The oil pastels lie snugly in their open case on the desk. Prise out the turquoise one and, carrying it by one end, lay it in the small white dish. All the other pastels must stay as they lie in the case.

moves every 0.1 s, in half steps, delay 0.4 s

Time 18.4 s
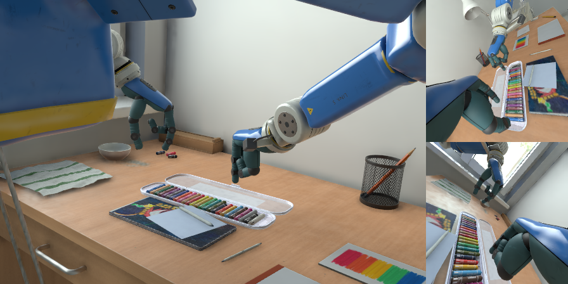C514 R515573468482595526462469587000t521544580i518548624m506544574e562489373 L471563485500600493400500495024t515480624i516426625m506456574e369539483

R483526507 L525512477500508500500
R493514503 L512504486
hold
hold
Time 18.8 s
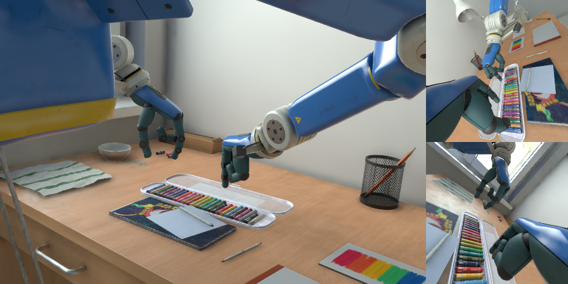C514 R510578472481595526459469586000t521544580i518548624m506544574e560496377 L478566480500600493400500501024t515480624i516426625m506456574e374541483

hold
R499504498 L505500496499506498500
R499510498 L515502489499514498500
R499510498 L525504483500522500500
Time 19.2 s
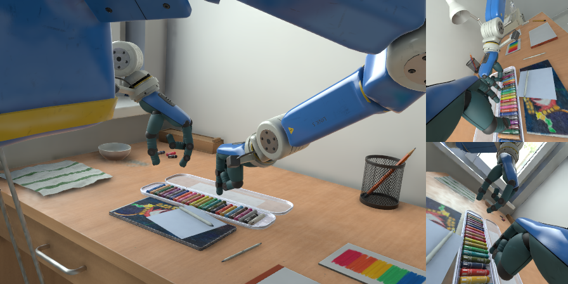C514 R508581473481595525459469585000t521544580i518548624m506544574e559499379 L481568477499600493400500505024t515480624i516426625m506456574e378542483

R499508498 L530506479500526500500
R499504498 L535508475500530500500
R497504499 L539508473500532500500
R499502503495500509500 L539508473500534500500
R502502504489500520500i499500500e507442569 L539508473500534500500
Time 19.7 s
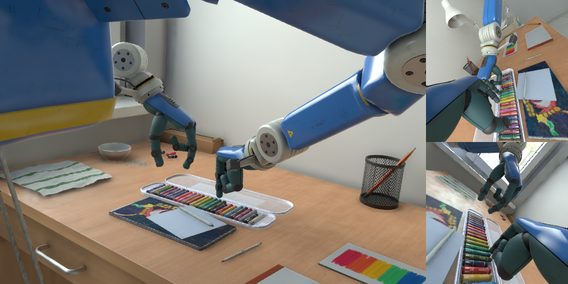C514 R508583473481595525459469586000t521544580i518548624m506544574e559500379 L484569475499600493401500513024t515480624i516426625m506456574e381541484

R509502505486500528500 L534508477500532500500
R509502505486500528500 L531506481499526498500
R509502505486500528500 L524504484499520498500
R505502502487500525500i500501500 L516502487500514500500
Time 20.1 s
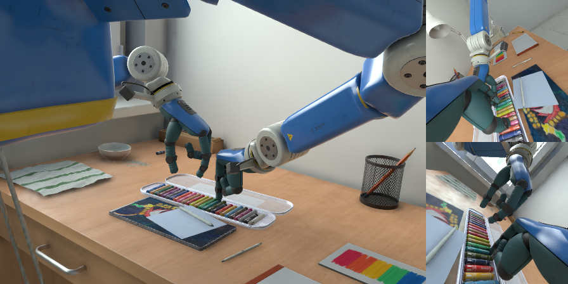C514 R508584473479595525459469586000t521544580i518548625m506544574e559499381 L491571470497600493406500534024t515480624i516426625m506456574e391539487

R503502501490500517500 L508498492500508500500
L501498497
hold
hold
